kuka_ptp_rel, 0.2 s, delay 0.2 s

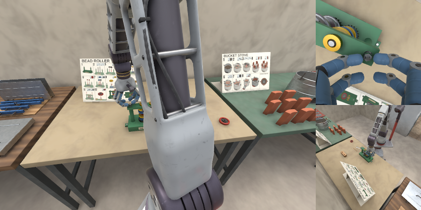R joints 30 16 116 0 47 -98, 707 -229 144, 0 0 -100, 37 93 0, 16, tips 18 -16 131, 18 16 131, -18 16 130, -18 -15 131. Torso joints 344. Head -56 37. Camera 283 118 530, 45 -66 -60, -82 -57 0

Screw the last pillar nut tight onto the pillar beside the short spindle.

PTP_REL {A1 -0.28, A2 -0.14, A3 0.23, A4 -0.04, A5 -0.06, A6 -7.32}
GRIP(15.8)
